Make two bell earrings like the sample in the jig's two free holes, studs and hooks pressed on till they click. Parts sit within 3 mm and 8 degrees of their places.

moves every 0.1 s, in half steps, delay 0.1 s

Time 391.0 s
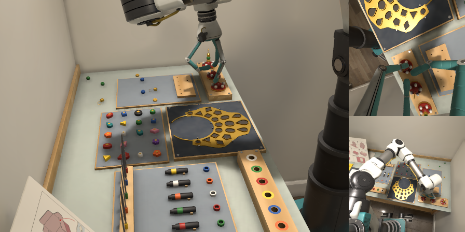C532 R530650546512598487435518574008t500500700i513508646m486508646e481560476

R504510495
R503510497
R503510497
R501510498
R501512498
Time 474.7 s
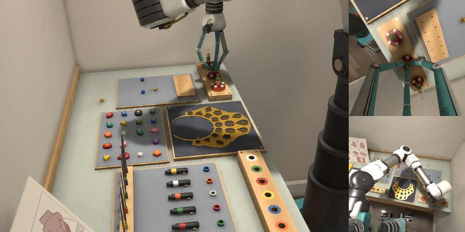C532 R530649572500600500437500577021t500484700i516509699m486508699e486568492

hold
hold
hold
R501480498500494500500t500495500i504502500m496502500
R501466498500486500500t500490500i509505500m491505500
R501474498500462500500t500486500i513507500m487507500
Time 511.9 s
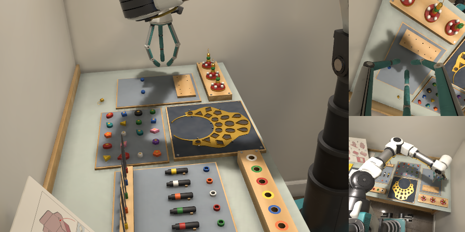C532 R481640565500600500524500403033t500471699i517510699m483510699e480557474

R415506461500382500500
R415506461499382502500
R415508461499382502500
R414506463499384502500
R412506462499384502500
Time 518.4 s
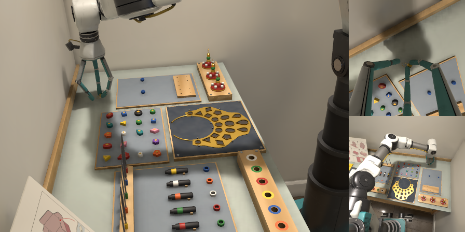C532 R431656542501599510584494554023t500471699i515507702m494505700e478549460

R535486495547594517500
R535488495549594522500
R533492494549592529500
R531494493549588533500
R528496494545578538500
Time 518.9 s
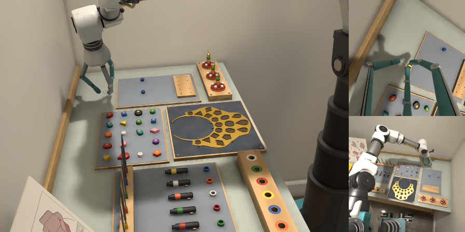C532 R439653544504590543599503484023t500471699i515507702m494505700e479536447

R526496495542570539500
R525496497538564539500
R524498499536558539500
R522498498535554540500
R522498498535550540500
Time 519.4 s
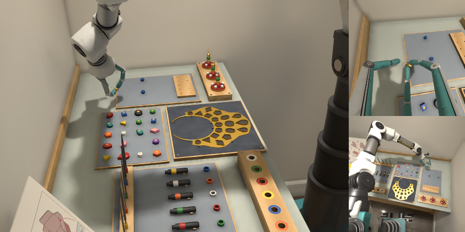C532 R443653544506578563580534451023t500471699i515507702m494505700e480533444

R523498501535548542500
R524498504535546542500
R524498504536544545500
R524498504538542550500
R527500502540542555500
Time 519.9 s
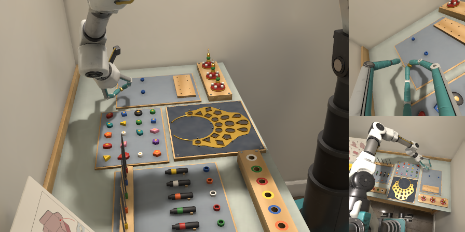C532 R448652545508563577547566441023t500471699i515507702m494506700e479536444

R529504503539540557500
R527508502539536557500
R523516503535530551500
R513526501525520538500
R506526500516512524500
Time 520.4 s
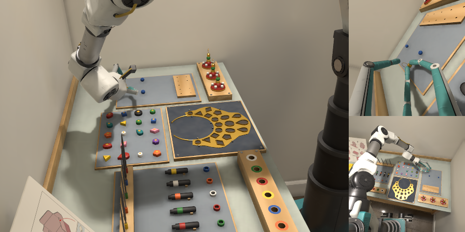C532 R453654546509543590502590456023t500471699i515507702m494506700e479544449

R504518500
hold
hold
hold
hold
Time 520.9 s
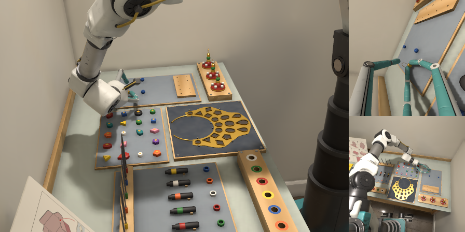C532 R453657546509541591496591459023t500471699i515507702m494506700e479547451

R503500499
R503504499
R503506499
R503506499
R503506499
R503504499
R503504499
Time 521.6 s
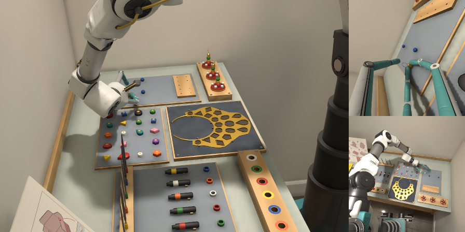C532 R453658546509541591496591459023t500471699i515507702m494506700e479548452

R503504499
hold
hold
hold
Ri502505499m497502499
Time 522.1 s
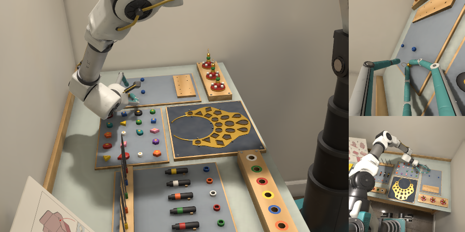C532 R453659546509541591496591459022t500471699i515506702m494505699e479549452

Ri500507499
Ri500507499m497502499
Ri500507499m496503500
Ri500507499m495504500
Ri500507499m494505501
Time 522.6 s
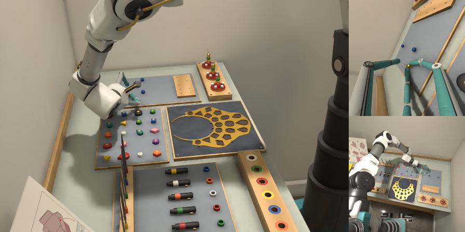C532 R453659546509541591496591460026t500471699i514508699m490507698e479549452

Ri501507500m493506502
Ri503507501
Ri504506502m497505502
Ri503505502m499505502
hold
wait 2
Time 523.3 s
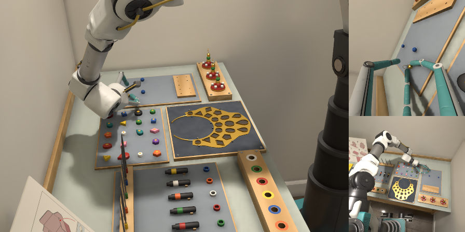C532 R453659546509540591496591460029t500471699i515509699m487509699e479549452

R500490483t500505500i501500500m498500500
R499478470494500500500t500511500
R501468472478496495500t500508498i489493496m510493496
R503464486463494489500t500520492i472483487m527484487
R506468500457492489500t500529487i462478479m538478479
R503474508456490491500t500493503i510507504m490507504
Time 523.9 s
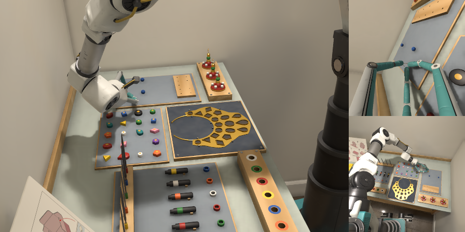C532 R453656542509551585501586448000t500490694i504499694m496499694e479538445

R501478509459490494500t500491506i513510506m487510506
R498480510461490495500m488510505
R498480510463490496500
R499480513465488496500i501501500m499501500
R500480515467488497500
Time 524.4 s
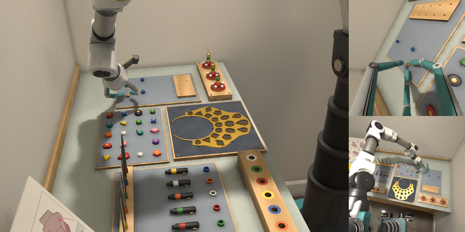C532 R453653542508574567509566425024t500482700i516509700m484509700e480530442

R501480518465488496500i499500500e495474528
R505480519460486497500
R505482519456484497500
R507482520451480497500e494540515
R502480520446478500500
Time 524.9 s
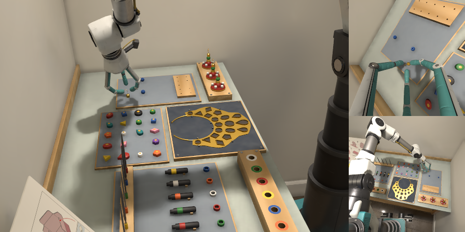C532 R454651544506588547517545413023t500482700i515509700m484509700e479527447

R500478522444476501500
R499478523443474503500e496620548
R502482520446476504500e498614568
R505486519453480504500e501592578
R507500516466488503500e502566570
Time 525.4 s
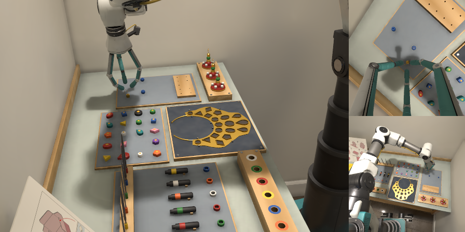C532 R453649546501600509533508406023t500482700i515509700m484509700e478547455

R503516508480494502500e502536548
R503520499
hold
hold
hold
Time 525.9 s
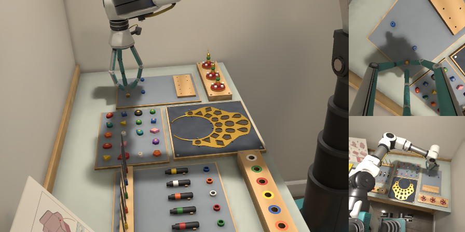C532 R453652547500600500536500407023t500482700i515509700m484509700e478552462

hold
R503506497
R503518497
R503530497
R503538497
R503534497
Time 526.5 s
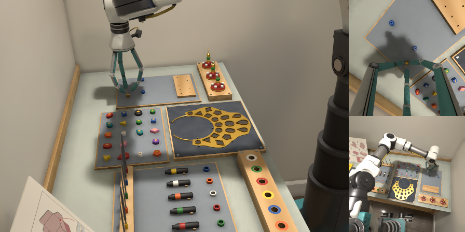C532 R454656547500600500536500407023t500482700i515509700m484509700e479553462

R503528497
hold
R503506499
R503500499499498502500
R503498499
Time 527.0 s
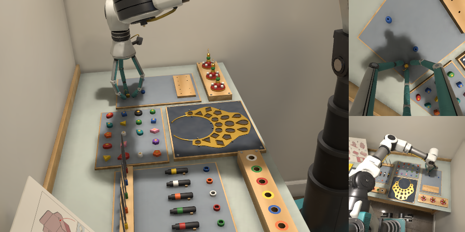C532 R454660546500600500536500407023t500482700i515509700m484509700e479555463

hold
R501498498500500500500
Rt500506500i495497500m505497500
hold
Rt500506500i495497500m505497500
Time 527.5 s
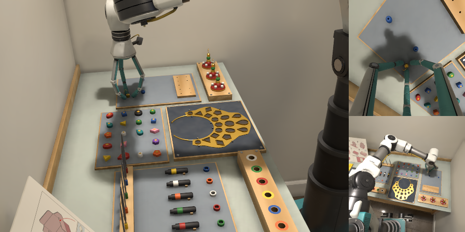C532 R454660546500600500536500407014t500487700i512507700m488507700e479555463

R503498499t500506500i495497500m505497500
Rt500506500i495497500m505497500
Rt500502499i497499499m502499499
Rt500506497i491495496m508495496
Rt500511495i486492493m514492493
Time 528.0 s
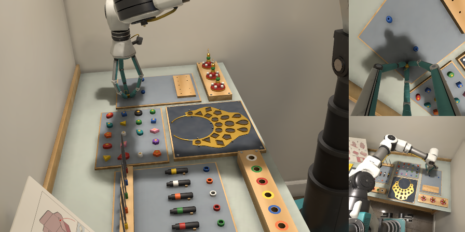C532 R454660546500600500536500407009t500490700i510505700m490506700e479555463

Rt500513495i484491493m517491493
hold
Rt500511496
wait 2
R504474500500502500500
R513452499500506500500
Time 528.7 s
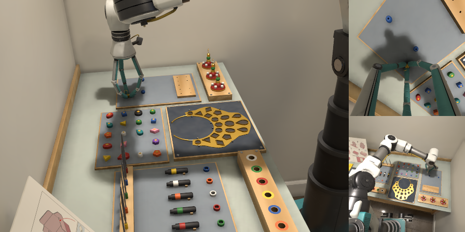C532 R454660546500600500536500407007t500491699i509505699m491505699e479555463

R545434501500520500500
R584434502500534500500
R618442503500550500500
R635450503500560500500
R641458504500570500500
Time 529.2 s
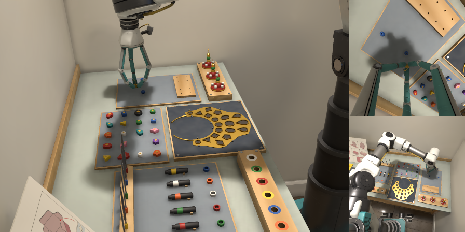C532 R467649547499600500517500401007t500491699i509505699m491505699e478549459

R643462504501574498500
R640466506499578497500
R638466505499578497500
R638466505498578499500
R640466506500576500500e504530528
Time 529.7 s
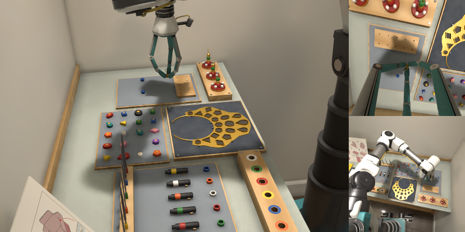C532 R495642548500600500465500406007t500492699i509505699m491505699e478549461

R641468504500572500500e506538533
R638472505501568498500
R628478503499556497500
R612488505498544499500
R584504502498530499500
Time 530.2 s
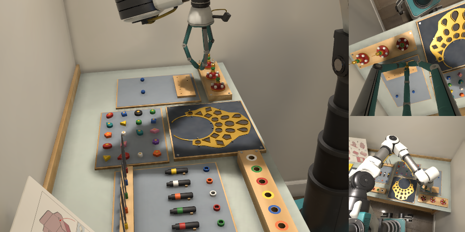C532 R524636550500600500424500435007t500492699i509505699m491505699e480558470

R556518501500520500500
R529518499i483492493m517492493
R514512497501506498500
hold
hold
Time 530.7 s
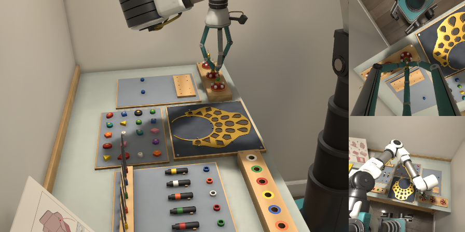C532 R531639550500600500418500442007t500492699i509505699m491505699e481562473

hold
hold
R503502499500496500500
R504506500500494500500
R506510500
R508512501499496502500
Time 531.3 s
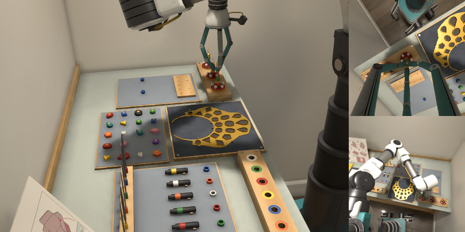C532 R531640550501600500419501441007t500492699i509505699m491505699e481563473

R509512499
R509512499
R507512499
R504512500
R503512499
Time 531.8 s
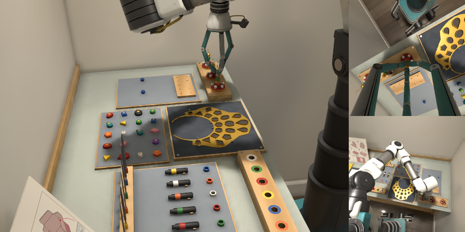C532 R532643550500600500420500440007t500492699i509505699m491505699e482565474

R503510499
R503508499
R503506499
R503506499
R503504499
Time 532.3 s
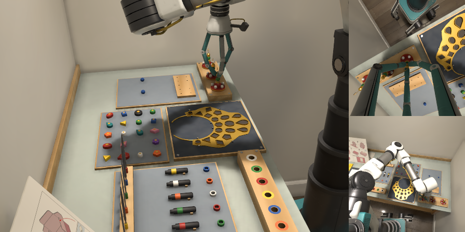C532 R532645550500600500420500440007t500492699i509505699m491505699e482566474

R503502499
hold
R503500497
hold
hold
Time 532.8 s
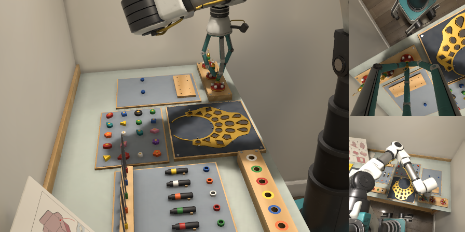C532 R532646550500600500420500440007t500492699i509505699m491505699e482566474

Rt500508497i487493494m514494494
Rt500503499i495497498m505498498
Rt500499500i501500500m499500500
Rt500499500i501501500m499500500
Rt500498500i501501500m499501500
Rt500498500i502501500m498501500
Rt500498500m498501500
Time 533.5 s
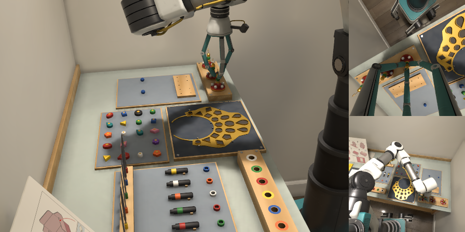C532 R532646550500600500420500440013t500488699i511507699m488507699e482566474

Rt500498500m499501500
R503496499t500498500
R503492499
R503488499
R501482498
R499478497
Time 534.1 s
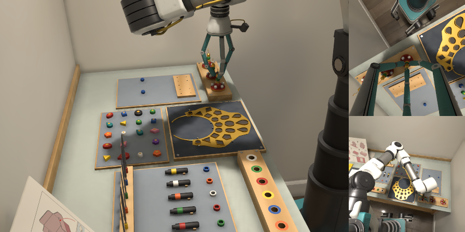C532 R532645550500600500420500440016t500486699i512507700m488508699e482565474

R499482497
R501488498
hold
hold
hold
Rt500508500i493496500m507496500
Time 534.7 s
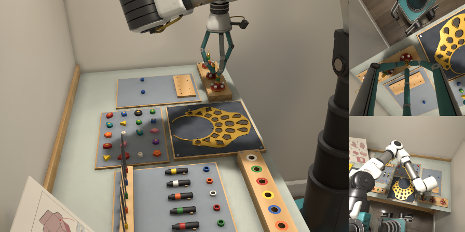C532 R532643550500600500420500440016t500486699i512507700m488508699e482564474

hold
Ri495497500
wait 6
R503500499
hold
R501506498
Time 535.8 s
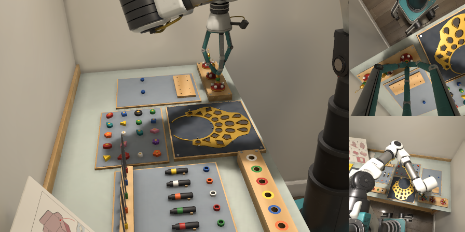C532 R532643550500600500420500440001t500494699i506504700m494504700e482564474

R502510496
R502514496t500500501
R502516496m501499500
R502520496i499499500m501498500
R502522494500500500500
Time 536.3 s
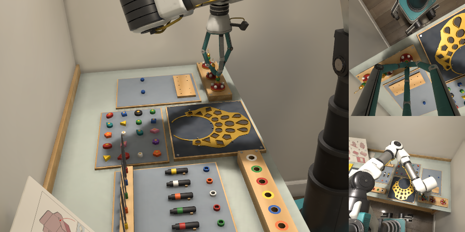C532 R532644550500600500420500440001t500494700i506504699m494504699e482564474

R500522494m501497500
Ri498498500m502497500
Rm502497501
hold
hold
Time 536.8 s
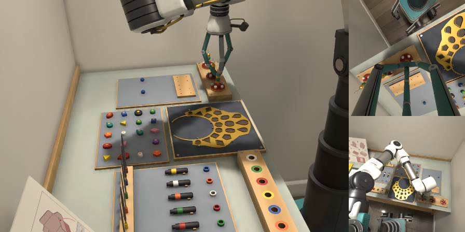C532 R532644550500600501420500440001t500493700i506503699m494503700e482564473

hold
R503506497i499500500m501500500
R504492500i499500500m501500500
R504490502t500499500i501501500m499500500
R502490501t500498500i502501500m498501500
R502486501t500497500i503501500m497501500
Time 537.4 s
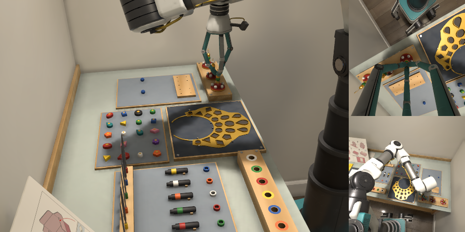C532 R532643549500600500420500440002t500492700i507503699m493503700e482564473

R503480499t500497500i503502500m497502500
R504472500t500492500i507504500m493504500
R504468500t500492500i507504500m493505500e497494492
R503468499i505503500e497492492
R503472497
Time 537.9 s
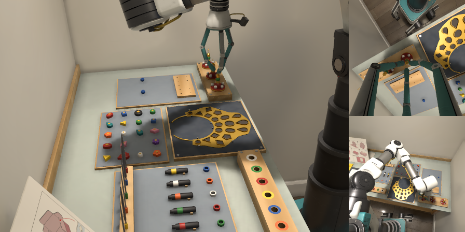C532 R532638550500600500420500440023t500482700i515508699m485509700e481563474

hold
R503488499t500500499
hold
hold
hold
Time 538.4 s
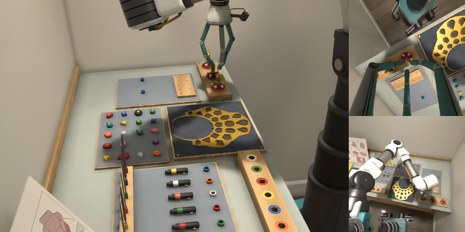C532 R532636550500600500420500440024t500482699i516509699m484509700e481562474

R492490503
R481486510
R458498519
R439520529
R429538531
R434546529
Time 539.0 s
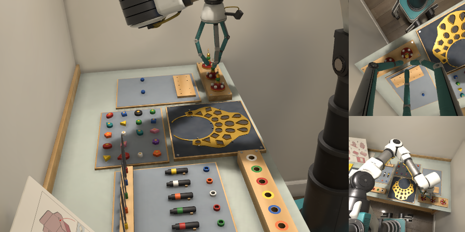C532 R525637553500600500420500440024t500482699i516509699m484509700e481561473

R453544520
R473538513
R490526504
R497512501
hold
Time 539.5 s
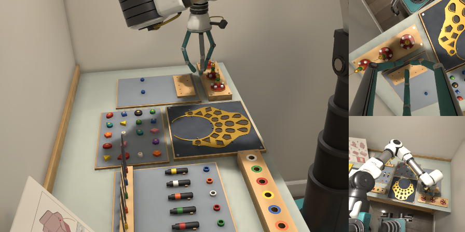C532 R516645557500600500420500440024t500482699i516509699m484509700e481562473

hold
hold
R501474498
R496448498
R482414497
R463396496
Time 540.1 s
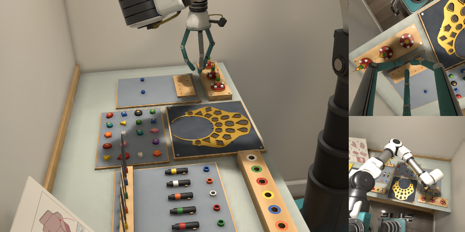C532 R515639557500600500420500440024t500482699i516509699m484509700e480559472

R450390495
R447398493
R455416494
R466438495
R480462496
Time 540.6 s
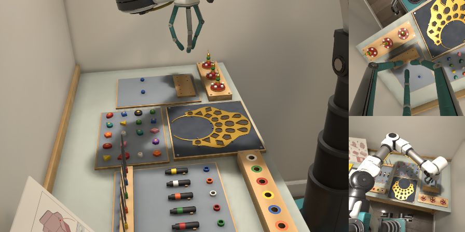C532 R505620556500600500420500440024t500482699i516509699m484509700e478550468

hold
hold
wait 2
Rt500497500i502502500m498501499
Rt500492500i507505500m493504499
Rt500487500i512507500m488506500
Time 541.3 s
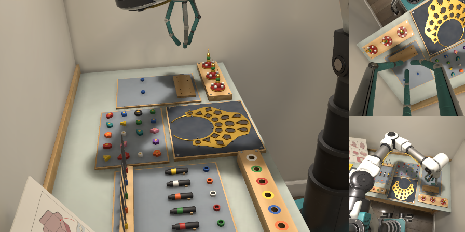C532 R504618556500600500420500440027t500480699i517510699m483510699e478549468

Rt500484500i514508500m486508500
Rt500484500i515508500m485508500
Rt500484500i515508500m485509500
Rt500484500i515508500m485509500
Rt500484500i515509500m485509500
